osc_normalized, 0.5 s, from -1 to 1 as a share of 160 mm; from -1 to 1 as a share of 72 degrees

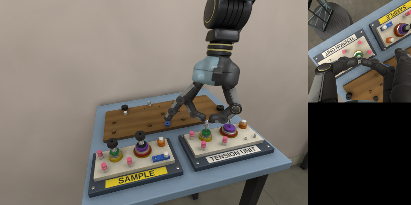R 489 -162 90, -6 27 -96, 91 40 6, 7, tips 0 -17 158, 30 106 171, 0 14 160, -30 105 171. Base. Camera 307 201 382, 64 -59 -50, -71 -70 -8

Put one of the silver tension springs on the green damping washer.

[-0.004, 0.009, -0.024, -0.053, -0.022, -0.004, 1.00, 0.000, 0.000, 0.000, 0.000, 0.000, 0.000, 0.000, 0.000, 0.000, 0.000, 0.000, 0.000, 0.000, 0.000, 0.000]
